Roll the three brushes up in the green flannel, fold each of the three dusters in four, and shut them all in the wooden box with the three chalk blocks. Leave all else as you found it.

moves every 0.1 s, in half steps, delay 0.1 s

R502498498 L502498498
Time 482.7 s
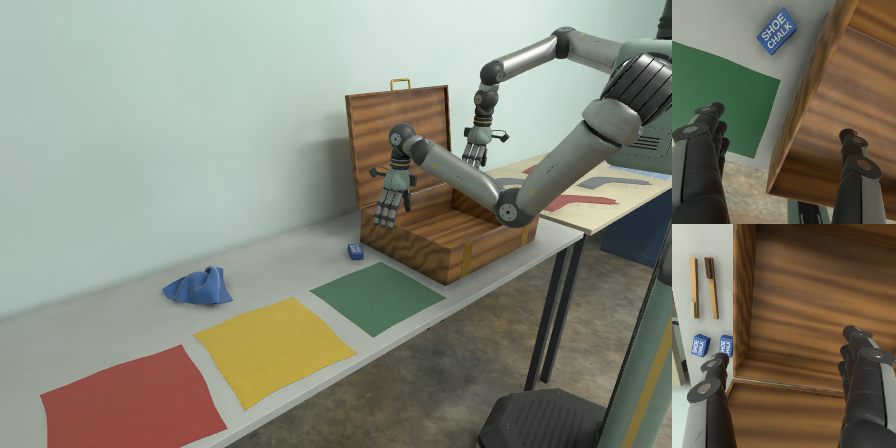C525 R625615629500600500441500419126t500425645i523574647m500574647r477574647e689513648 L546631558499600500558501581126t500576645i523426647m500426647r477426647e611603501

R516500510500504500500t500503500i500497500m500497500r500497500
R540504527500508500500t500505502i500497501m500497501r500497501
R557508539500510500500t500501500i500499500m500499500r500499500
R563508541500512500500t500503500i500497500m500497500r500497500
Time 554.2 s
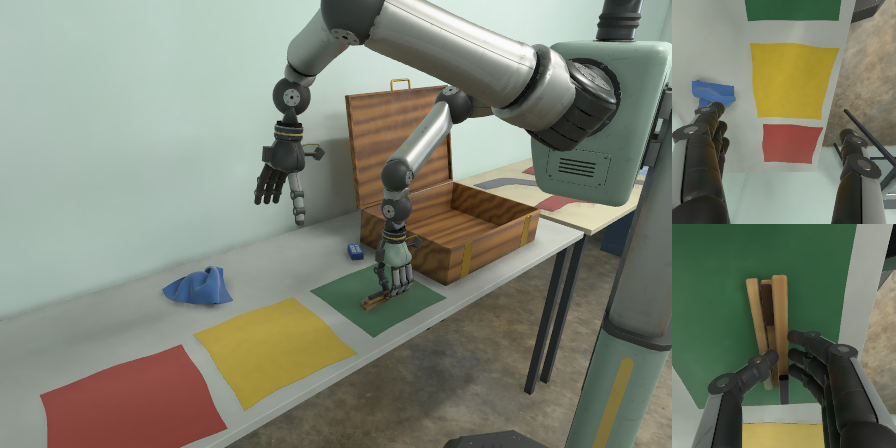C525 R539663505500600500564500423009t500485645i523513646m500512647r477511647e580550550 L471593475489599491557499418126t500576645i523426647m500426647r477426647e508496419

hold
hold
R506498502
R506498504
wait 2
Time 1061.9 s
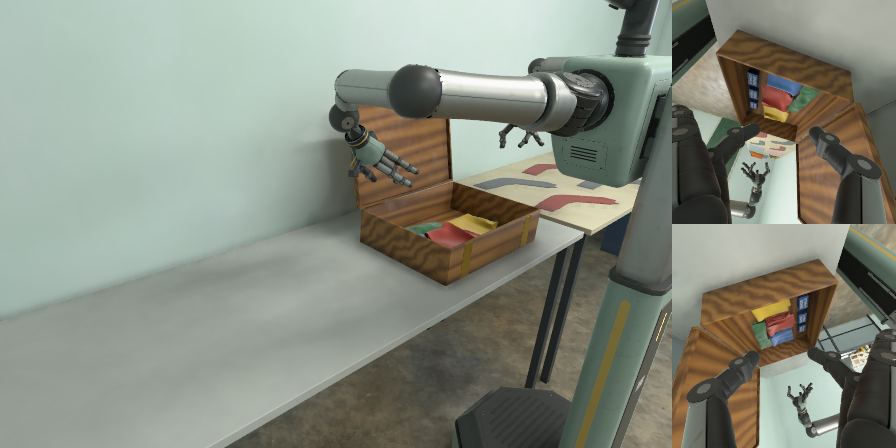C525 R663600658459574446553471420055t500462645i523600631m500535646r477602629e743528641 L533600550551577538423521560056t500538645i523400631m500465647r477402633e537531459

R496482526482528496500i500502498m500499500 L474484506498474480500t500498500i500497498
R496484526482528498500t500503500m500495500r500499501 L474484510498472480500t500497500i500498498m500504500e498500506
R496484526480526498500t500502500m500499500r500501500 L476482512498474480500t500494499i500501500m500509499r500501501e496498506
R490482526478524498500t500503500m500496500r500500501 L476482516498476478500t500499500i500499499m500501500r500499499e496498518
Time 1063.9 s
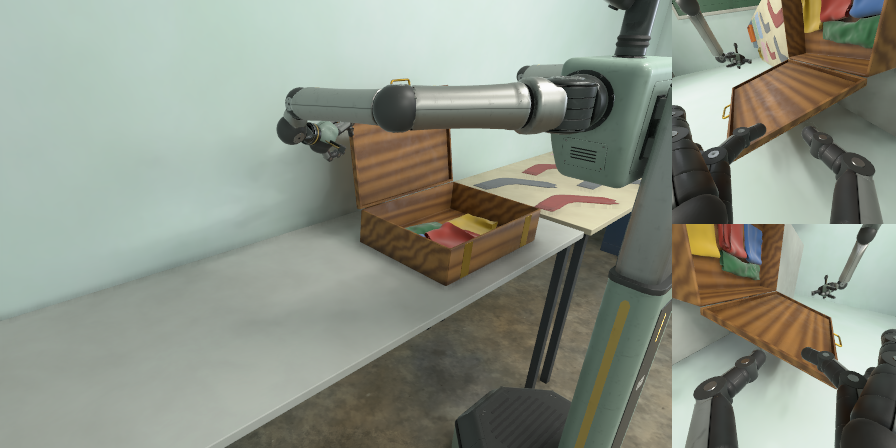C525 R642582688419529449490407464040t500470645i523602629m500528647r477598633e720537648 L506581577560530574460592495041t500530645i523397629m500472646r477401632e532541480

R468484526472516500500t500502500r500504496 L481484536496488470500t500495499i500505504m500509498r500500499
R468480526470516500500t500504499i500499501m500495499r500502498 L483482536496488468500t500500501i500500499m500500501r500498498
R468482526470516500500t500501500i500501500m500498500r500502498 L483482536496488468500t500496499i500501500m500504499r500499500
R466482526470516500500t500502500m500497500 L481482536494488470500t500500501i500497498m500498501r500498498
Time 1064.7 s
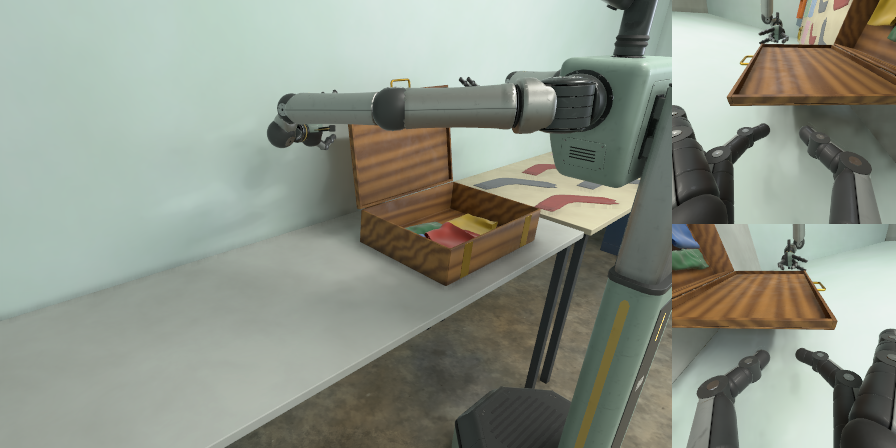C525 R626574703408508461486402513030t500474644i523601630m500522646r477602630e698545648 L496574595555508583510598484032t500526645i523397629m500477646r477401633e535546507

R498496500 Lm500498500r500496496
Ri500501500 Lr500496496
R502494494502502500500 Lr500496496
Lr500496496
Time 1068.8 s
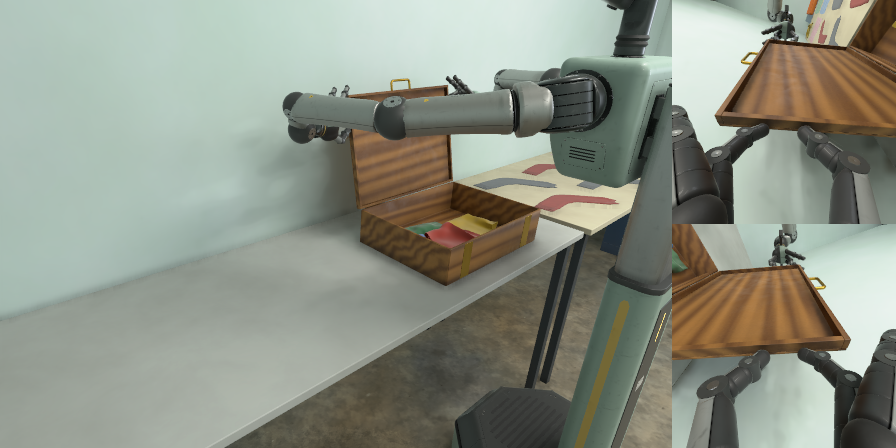C525 R612573692407507463486402515031t500475644i523602629m500523646r477603629e688545646 L508573606553507584513598483032t500525645i523398629m500475646r477398629e536551510

Rm500502501 L520496510m500501501
Lt500503501
L520496510
R494498488t500498501m500503501 Lt500503501m500500501
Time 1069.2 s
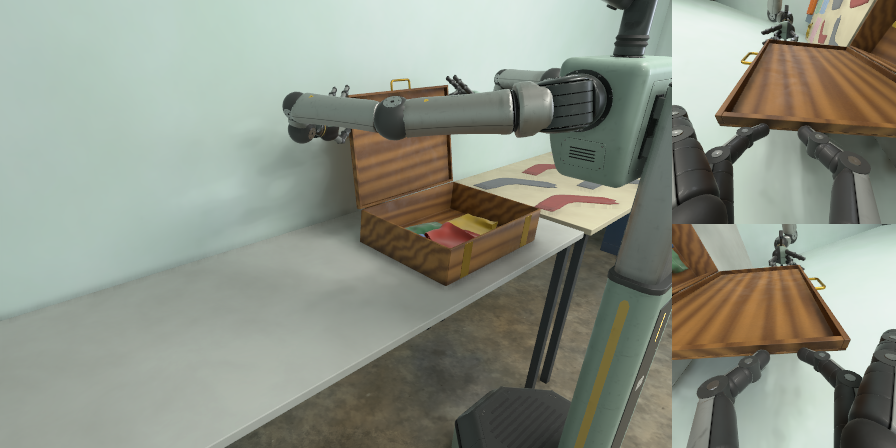C525 R612573692408507462486402515031t500474644i523602629m500523646r477603629e688544646 L508573606553507584513598483032t500525645i523398629m500476646r477398629e536551510

hold
hold
R496496484500500502500t500498502m500504502 L524496508502502500500
R502494480502500504500e550522509 L528494502504504502500t500503502m500499501e504516508
R508494472504498508500e624592510 L534494496508504502500
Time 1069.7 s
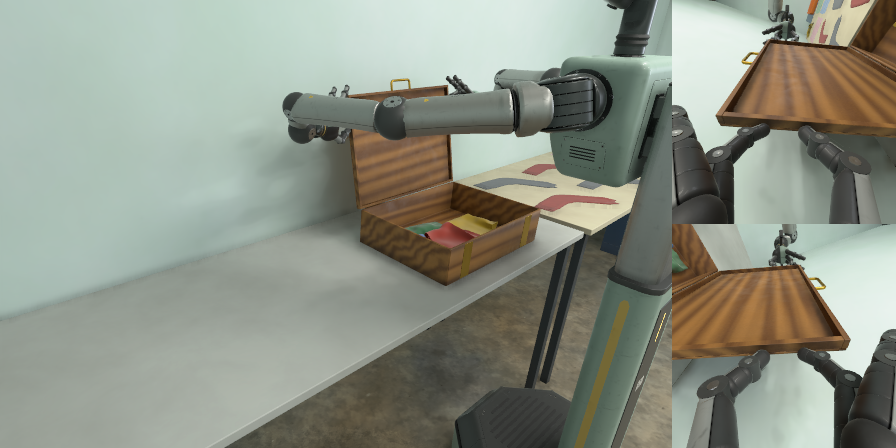C525 R612573692408507463486402515031t500474645i523602629m500523646r477603629e689544646 L508573605553507584513598484032t500526645i523398629m500476646r477398629e536551509

R514490466508498510500 L540492489510506504500
R519480462514498510500t500493502 L544490483512506508500m500499501
R523478456518498514500t500491502 L548490477516506508500
R523486454516496514500t500493502m500501501 L548492473516506508500
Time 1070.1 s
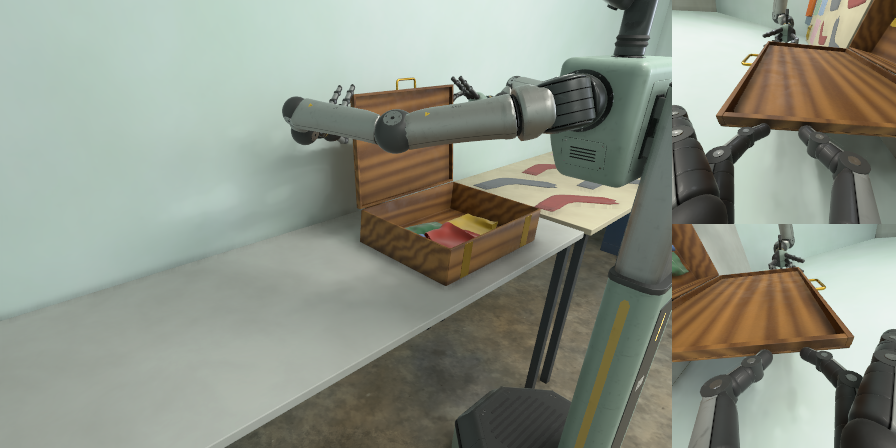C525 R616573687408504460491401511031t500477645i523602629m500525647r477603629e709559646 L512571601555505584507599490032t500526645i523398629m500476646r477398629e536560502

R523492454514494514500 L548494473516508510500
R523496454514494514500m500504501 L548496475516508510500t500503501m500497501
R523500454512494516500t500496501 L548498475516506510500
R523502454512494516500m500505501 L548498473516506510500
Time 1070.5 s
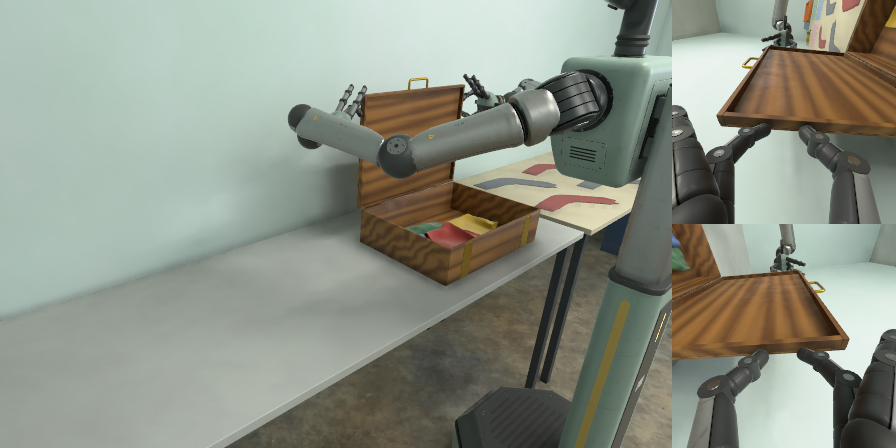C525 R623571679409501458501400497032t500473645i523602629m500523647r477603629e722573641 L519571593558501582497600501032t500527645i523398629m500477647r477398629e539573489

R523502456514494514500t500497501 L548500473516508510500m500496501
R523504456514494514500 L548502473516508510500
R525506456514494514500 L546504473516508510500m500495501
R525508456514494514500m500504501 L548506473516508510500
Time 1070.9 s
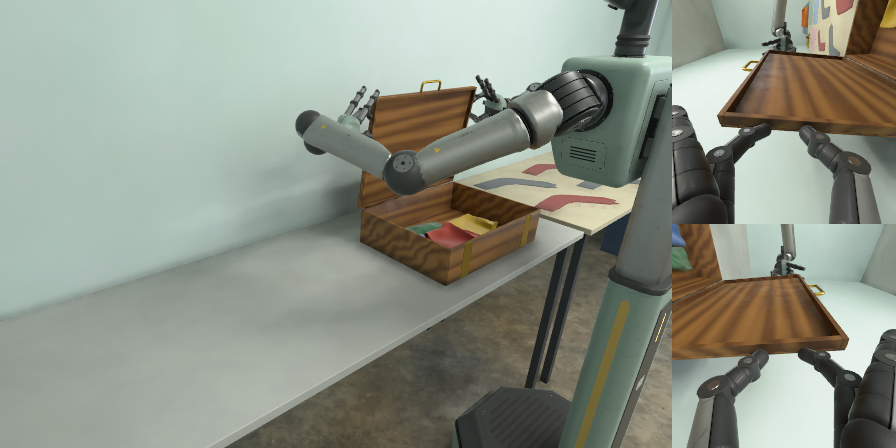C525 R629572672411498455509401488034t500473645i523602629m500524647r477603629e728577638 L525571586560498580489599511032t500527645i523398629m500477646r477398629e541577483

R523508456514492514500 L546506473516506510500t500501501m500494501
R523510458514492512500 L546508475516506510500
R523512458514494512500 L546510475516508510500
R523514458514494514500t500498500 L544510475514508510500t500501500
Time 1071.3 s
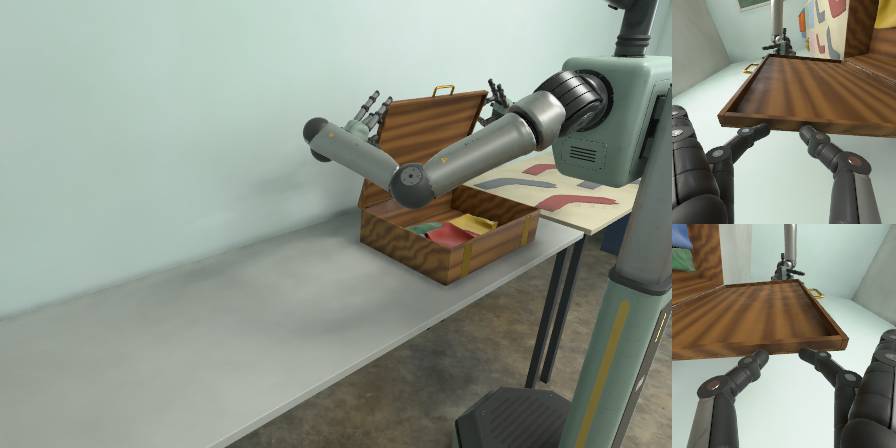C525 R635574664413496451517404477034t500473645i523602629m500525647r477603629e734581634 L531573578563496577480596521034t500527645i523398629m500476646r477398629e544581475

R521514460512494512500 L544510475514508510500m500495501
R516510470508496508500 L536508485512506508500
R506506482504498506500 L526504498t500500501
R498502490 Lt500498500m500501500
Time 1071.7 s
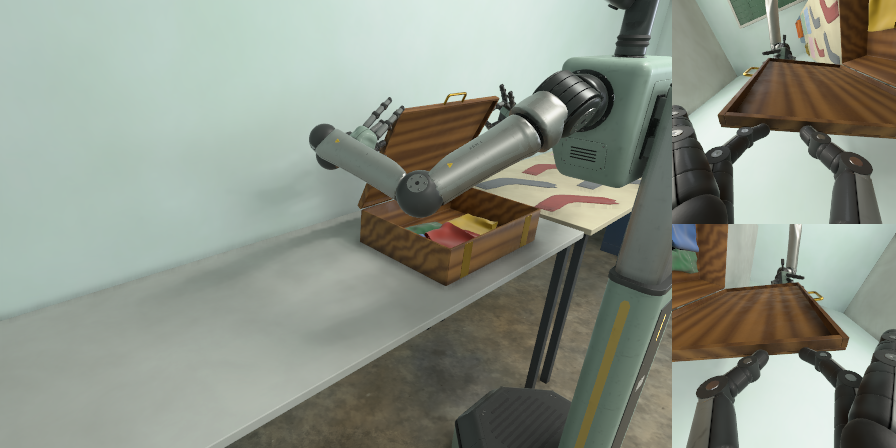C525 R640577658415494448525408469034t500473645i523602629m500525647r477603629e740584630 L536576572566495575473591530035t500528645i523398629m500476646r477398629e546583469

Rt500499501 Lt500494499i500502502m500508499r500504503
R496498494500498500500 L516496508t500491498i500506505m500513497r500506505
R496498492t500499501 Li500508506r500506505
Rm500502501 Li500507506m500506498r500506505
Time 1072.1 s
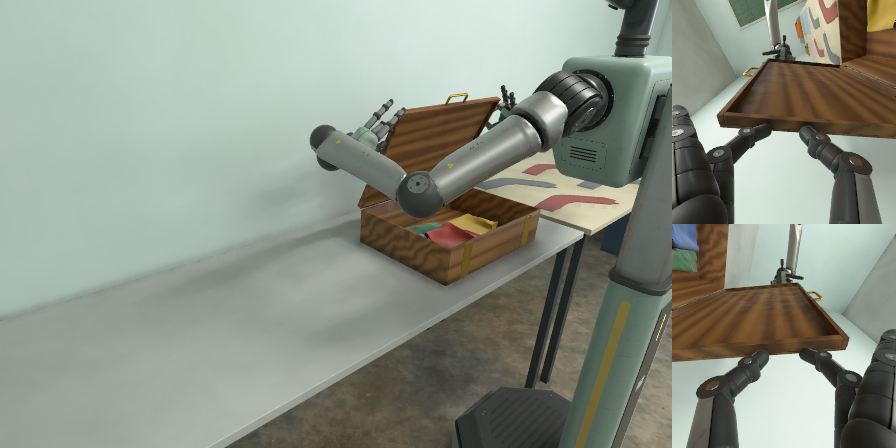C525 R640577658415494448526409469034t500473645i523602629m500525647r477603629e740583630 L537576572566495575473591530028t500527644i523399631m500481645r477401632e546583469

R502502486502498504500 L520498500504504500500t500501501i500495495m500490503r500495496
R510508476506498506500 L528502490510504504500
R516514466512496510500 L538508481514506506500t500502502i500493494
R521518460516496512500 L542516473514506510500m500493502
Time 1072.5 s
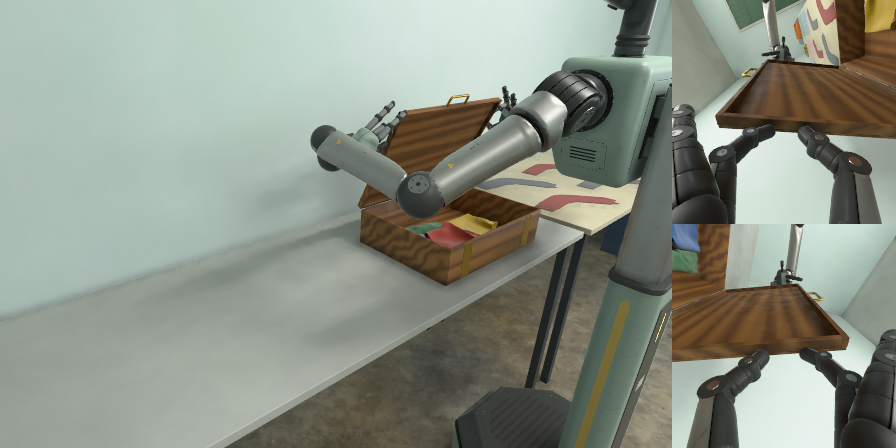C525 R642578656415494447528410466034t500474645i523602629m500526647r477603629e743584628 L538577570567495574470589533027t500526644i523400631m500481645r477399631e548584466

R523522458516494512500m500501501 L544520473516506512500m500493502
R523526458518494512500 L546522473516508514500m500493502
R523528458518494512500t500499501 L544524473516508514500m500492502
R523530460518494514500 L544526473516508514500m500492502
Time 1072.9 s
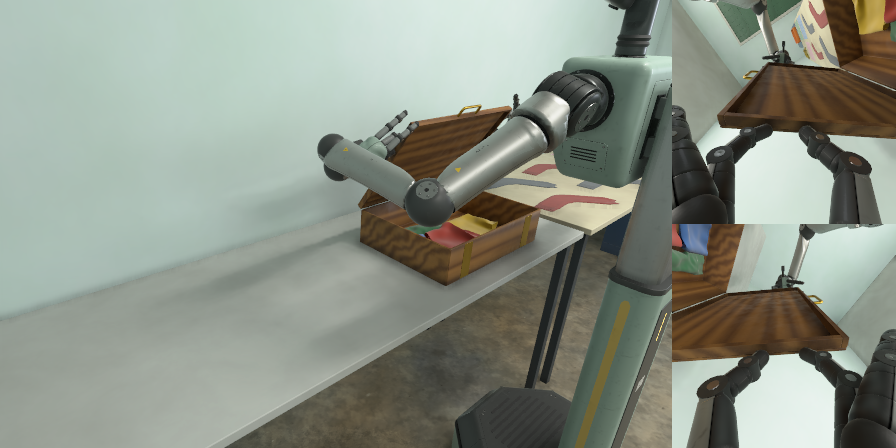C525 R648583648418494443536418456034t500473645i523602629m500525647r477603629e750584625 L544582563570496571462582543030t500527645i523397629m500479646r477398630e550584458

R523532460518494512500 L544528475516508514500m500491502
R521532462518496512500 L542530475516508514500m500491502
R521534462518496512500t500499500m500501500 L542530475516506514500t500500501m500491502
R519534464518496512500m500499500 L542532477516506514500
